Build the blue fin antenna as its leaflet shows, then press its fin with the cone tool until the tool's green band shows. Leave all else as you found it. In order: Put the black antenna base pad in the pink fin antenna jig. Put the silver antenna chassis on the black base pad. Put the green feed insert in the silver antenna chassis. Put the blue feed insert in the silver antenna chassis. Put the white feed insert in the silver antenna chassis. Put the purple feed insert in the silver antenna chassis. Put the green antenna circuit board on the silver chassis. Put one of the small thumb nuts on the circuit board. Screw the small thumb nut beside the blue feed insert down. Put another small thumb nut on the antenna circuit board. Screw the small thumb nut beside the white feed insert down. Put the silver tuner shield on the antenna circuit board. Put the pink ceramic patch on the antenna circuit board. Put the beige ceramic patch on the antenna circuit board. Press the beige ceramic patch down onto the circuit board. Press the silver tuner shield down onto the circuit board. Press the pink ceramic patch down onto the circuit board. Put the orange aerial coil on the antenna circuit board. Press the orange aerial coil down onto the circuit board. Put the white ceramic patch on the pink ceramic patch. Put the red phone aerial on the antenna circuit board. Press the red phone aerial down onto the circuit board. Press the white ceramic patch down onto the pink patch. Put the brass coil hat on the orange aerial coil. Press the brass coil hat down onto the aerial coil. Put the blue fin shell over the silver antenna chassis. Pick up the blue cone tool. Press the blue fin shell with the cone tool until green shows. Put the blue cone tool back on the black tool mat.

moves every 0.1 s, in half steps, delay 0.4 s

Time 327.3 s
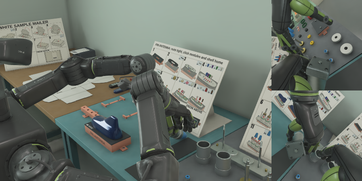C524 R517623449501600501568499573096t515488623i521606624m504606625r487607622l472604602e500609361 L514631475502600509437494577034t517477624i521428625m503428626r487432622l473432610e436596526

Lt498478494i499510498m500510497
R499496496 L497496500502500496500t497482495i499508499m500509497
R502496489 L495498496502502493500t497483496i500507499m501511497r500503499
R507494480 L492504496505504486500t497483496m501510497
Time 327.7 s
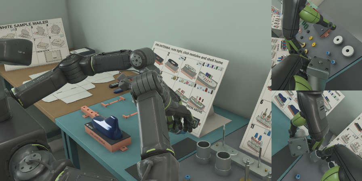C524 R517623449501600501568499573096t515488623i521606624m504606625r487607622l472604602e500609361 L514629475502600509437494577035t517477625i521428625m504428626r487432622l473432610e436595526

R513492471 L491512494509506481500t498482496
R516492464 L488518494509506479500t499480495
R519492461 L489524491510508476500
R517490463 L489530491510508473500m500511496
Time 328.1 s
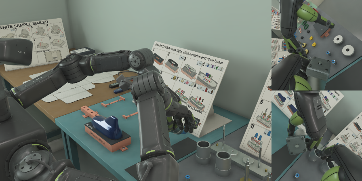C524 R518623447501600501568499573096t515488623i521606624m504606625r487607622l472604602e499609360 L514629474507599511437495578036t515479625i521428625m504428626r487432622l473432610e435595528

R515492467 L489534491510508473500t499479495
R513492473 L487536492510508473500i500507498e487500519
R511494477 L488536494510508473500t499478494i500508498e489500515
R505494486 L490534493511510475500e492504513
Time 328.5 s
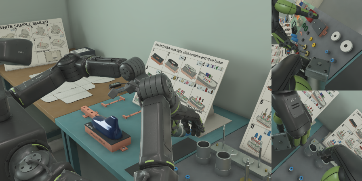C524 R523621439501600501568499573096t515488623i521606624m504606625r487607622l472604602e496611354 L513636473524595518441500581035t515479625i521429625m504428626r487432622l473432610e432596533

R500496493 L490534493510508476500t499477494m500511496e497510510
L490532493508508477500t499475493m500512496r501504499e497512510
L491530494507506480500i499509499e500518507
L494524495507506482500e504522505
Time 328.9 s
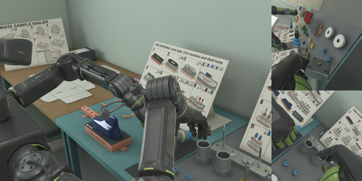C524 R525621434501600501568499573096t515488623i521606624m504606625r487607622l472604602e494612352 L512644472543587523447504585035t515479625i522429625m504428626r487432622l473432610e429597538

L495518496505504486500e504524505
L494514499503502490500e502518503
L496510501t499477494i500507498m501511496r500503499
L497504500t499479494
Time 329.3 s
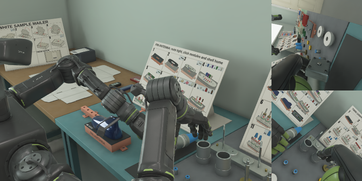C524 R525621433501600501568499573096t515488623i521606624m504606625r487607622l472604602e494612351 L512651470557578525452507587035t515479625i521429625m504428626r487432622l473432610e429601540

L497502500502500499500t498480495i500506499
Lt498479495
Lt499476493i499508498
hold
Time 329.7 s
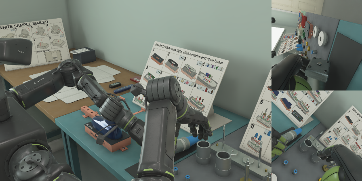C524 R525621433501600501568499573096t515488623i521606624m504606625r487607622l472604602e494612352 L512654470560576525453508588035t515479625i521429625m504428626r487432622l473432610e429604540

hold
Lm500512496
Lt499475493i500509498
R497496502 Lt499474492
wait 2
Lm500513495
hold
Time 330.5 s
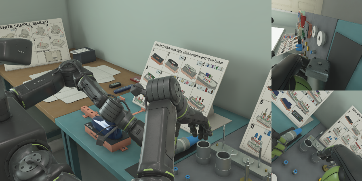C524 R525621433501600501568499573096t515488623i521606624m504606625r487607622l472604602e494612352 L512655470560576526453507588035t516478624i521429625m504428626r487432621l473432610e429605540

L497498500500500500500t499480495i500507499m500510497
Lt499493499i500502500m500503499r500501500
Lt500501500i500499500m500499500r500499500l500499500
Lt500503500i500497500m500497500r500496500l500496500
Lt500504500i500495500m500495500r500494500l500494500
Lt499516499i500482499m500485499r500482500l499479500
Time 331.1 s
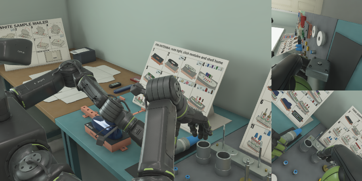C524 R525621434501600501568499573096t515488623i521606624m504606625r487607622l472604602e494612352 L512655470560576525453507588035t516479624i522429625m504428626r487432621l473432610e430605540

Lt499517499i500486500r500485500l500482500
Lt499516499i500491500m500491499r500487500
L498498501l500497499
Lt499499500
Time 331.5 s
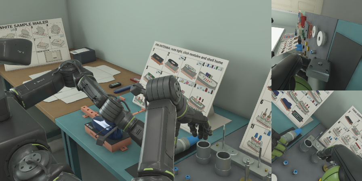C524 R525621434501600501568499573096t515488623i521606624m504606625r487607622l472604602e494612352 L512655470560576526453507588049t516485625i522422625m504421626r487425622l473423610e430605540

Lt500495500
L498492504498500504500t500494501
L498486507496498508500
L499480508493498515500
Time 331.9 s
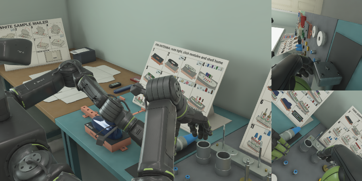C524 R525621434501600501568499573096t515488623i521606624m504606625r487607622l472604602e494612352 L512655470560576526453507588072t515500624i522413625m504412625r487412622l473411609e430605540

L501476509490496520500t500499500
L505474511487494527500
L505474511485494531500
L508474511482496533500
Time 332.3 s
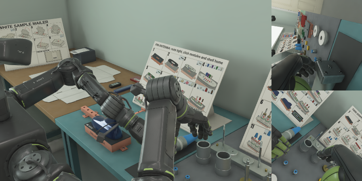C524 R525621434501600501568499573096t515488623i521606624m504606625r487607622l472604602e494612352 L511653471555580524452507587067t515494625i522413625m504412625r487412622l472410609e429601540

L510476510480494534500
L510478510481494536500
L509482509483494535500
L509484509482494533500
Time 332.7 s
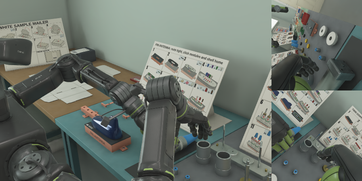C524 R525621433501600501568499573096t515488623i521606624m504606625r487607622l472604602e494612352 L513648473536592516447506585066t515494624i522413625m504412625r487412622l472410609e430599538

L510486507484494532500
L510488507485494531500
L508492507487496527500
L504494505492498516500
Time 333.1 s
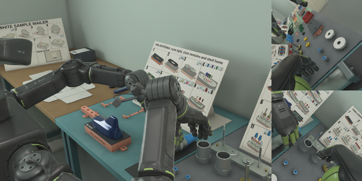C524 R525621434501600501568499573096t515488623i521606624m504606625r487607622l472604602e494612352 L514645475510599504442503582066t515494624i522413625m504412625r487412622l472410609e434604534

hold
hold
hold
L495506506500500497500
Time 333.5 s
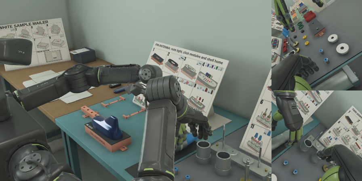C524 R525621434501600501568499573096t515488623i521606624m504606625r487607622l472604602e494612352 L515643475491599494440500580066t515494624i522413625m504412625r487412622l472410609e439606527

L493512508500502497500
L495520506e499508506
L497524502e500508503
L497528500e500512503
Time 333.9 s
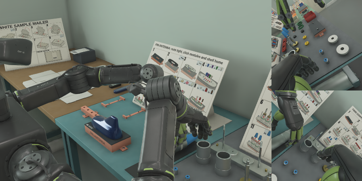C524 R525621434501600501568499573096t515488623i521606624m504606625r487607622l472604602e494612352 L515644476492599494440500580066t515494624i522413625m504412625r487412622l472410609e438607527

L497530500
L497524502
L498514501
L497506500
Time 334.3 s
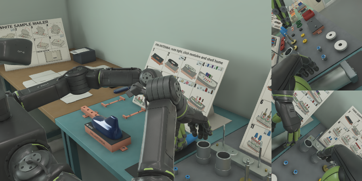C524 R525620434501600501568499573096t515488623i521606624m504606625r487607622l472604602e494612352 L515649477492600494441500580066t515494624i522413625m504412625r487412622l472410609e438609529

hold
hold
hold
Lt500495500i499505500m500505500r501505500l500505500
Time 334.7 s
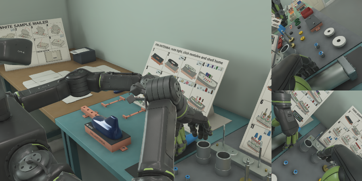C524 R525621434501600501568499573096t515488623i521606624m504606625r487607622l472604602e494612352 L515653477492600494441500581066t515494624i522413625m504412625r487412622l472410609e438611529

hold
Li500505500m500505500r500505500l500505500
Lt500496500i500505500m500505500r500505500l500505500
Lt500496500i500505500m500505500r500505500l500505500
Lt500496500i500505500m500505500r500505500l500505500
Lt500496500i500505500m500505500r500505500l500505500
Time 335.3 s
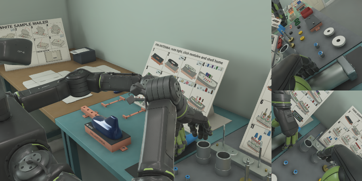C524 R525621434501600501568499573096t515488623i521606624m504606625r487607622l472604602e494612352 L515653477492600494441500580058t515490624i521417625m504417625r488416622l473415609e438611529

Lt500496500i500505500m500505500r500505500l500505500
Lt500496500i500505500m500505500r500505500l500505500
Lt500496500i500505500m500505500r500505500l500505500
Lt500496500i500499500m500499500r500505500l500505500
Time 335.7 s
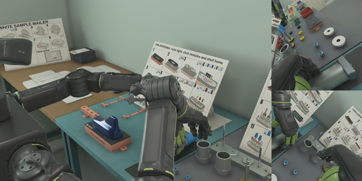C524 R525621434501600501568499573096t515488623i521606624m504606625r487607622l472604602e494612352 L515653477492600494441500580049t515486624i521423625m504422625r488422622l473421609e438611529

L497498502t500492499i500504499m500502499r500501500
Lt502475494i500513497m500506498r500504499
Lt504461486i499522494m500512497r500506498
L498496501t504458483i499524493m500513496r500508498
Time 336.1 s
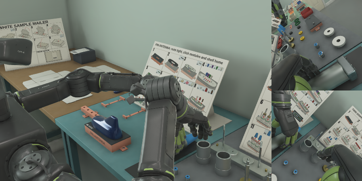C524 R525621433501600501568499573096t515488623i521606624m504606625r487607622l472604602e494612352 L515653476492600494441500581041t515483625i521427626m504426626r488427622l473427609e438611529

L498490501t504457483i499526492m501515496l500503500
L498482501
L497472500
L496464498t503457482l500502500
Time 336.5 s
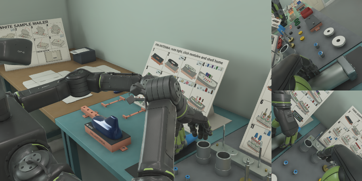C524 R525621434501600501568499573096t515488623i521606624m504606625r487607622l472604602e494612352 L515653477492600494441500581037t515479624i521427625m504426625r487427622l473429609e438611529

L497458500
L497464500
hold
hold
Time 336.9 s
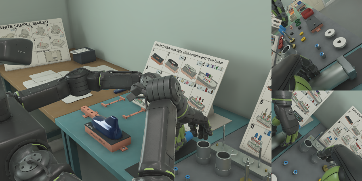C524 R525621434501600501568499573096t515488623i521606624m504606625r487607622l472604602e494612352 L515649477492600494441500580037t516480625i521428625m504428625r487428622l473432609e438609529

hold
L496472501
L495450504497498502500
L491436509490492510500e497468490
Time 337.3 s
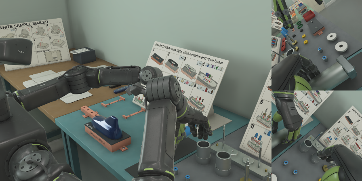C524 R525621434501600501568499573096t515488623i521606624m504606625r487607622l472604602e494612352 L515646477492600494441500580037t517479624i521428625m504428625r487429622l473432609e438608528

L483436515484484519500t501457482r501506499
L476438522479480523500
L473446524478480524500
L472454526476480522500
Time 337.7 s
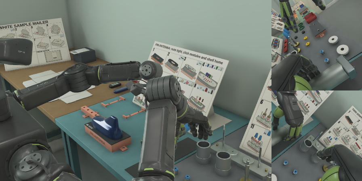C524 R525621434501600501568499573096t515488623i521606624m504606625r487607622l472604602e494612352 L514638477489599491439501579037t517479624i521428625m504428625r487429622l473432609e438604528

L470458524474480522500
L468460524473478520500
L468464524474478519500
L466464522474480519500
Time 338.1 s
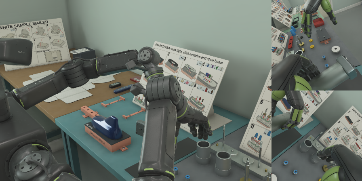C524 R525621434501600501568499573096t515488623i521606624m504606625r487607622l472604602e494612352 L509627481476593472427502569037t516479624i521428625m504428625r487428622l473432609e435601532

L468466521471480518500e466508542
L467466519470480517500
L465466520471480514500
L467466519469480512500
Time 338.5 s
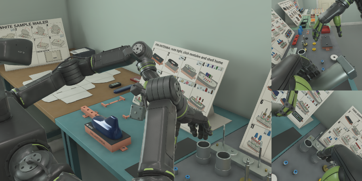C524 R525621434501600501568499573096t515488623i521606624m504606625r487607622l472604602e494612352 L502619485469581451417503556037t516479624i521428625m504428625r487428622l473432609e428603541

L467466519469480512500t501457482r501507498l501501500
L466466518469480512500e457536539
L466464518468480511500
L467466519467480509500
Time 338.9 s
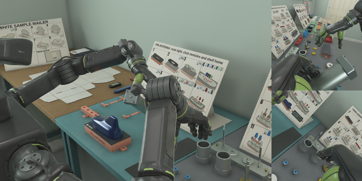C524 R525621434501600501568499573096t515488623i521606624m504606625r487607622l472604602e494612352 L496612488471564429409504542037t516479624i521428625m504428625r487428622l472432609e419607551

L466464518469480508500
L464462519468480506500e451538528
L464460519466480505500
L463462520466480505500
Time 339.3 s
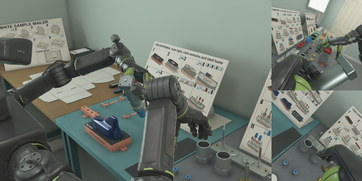C524 R525621434501600501568499573096t515488623i521606624m504606625r487607622l472604602e494612351 L489605491478544413404505526037t515480624i521428625m504428625r488428622l473431609e409614560

L460458519467480502500e445532520
L455458523468480501500e441534518
L454460526468480501500
L456472525473484500500
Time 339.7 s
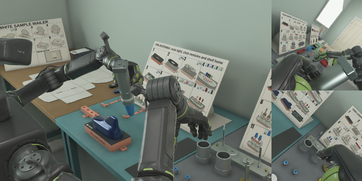C524 R525621434501600501568499573096t515488623i521606624m504606625r487607622l472604602e494613352 L483596495491520402401505510037t515480624i521428625m504428625r488428622l473431609e397620566

L461490521477488499500e450534506
L475510513484492499500e468540501
L489524505492496499500
L497518500
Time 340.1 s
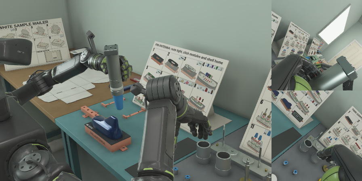C524 R525620434501600501568499573096t515488623i521606624m504606625r487607622l472604602e494613352 L474588500506498400400505494037t515480624i521428625m504428625r488428622l473431609e384626569

hold
hold
Li500524493r500507498l499502500
hold
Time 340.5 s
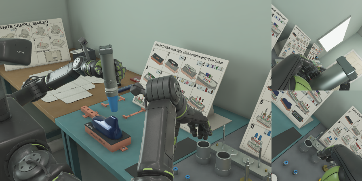C524 R525621434501600501568499573096t515488623i521606624m504606625r487607622l472604602e494613352 L471591502510490401401505490037t514480624i521428625m504428625r488428622l473431609e379633569

L499502498501500504500
L499510496501500509500
L499516496
L499520498
L497524500
L497524500
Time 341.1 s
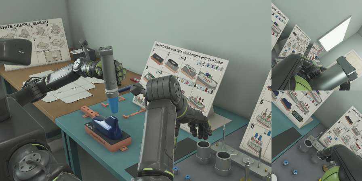C524 R525621434501600501568499573096t515488623i521606624m504606625r487607622l472604602e494613352 L472592501510491401401503490037t514480624i521428625m504428625r487428622l472432610e379632569

L497530500
L498532501
L498534501
L498534501
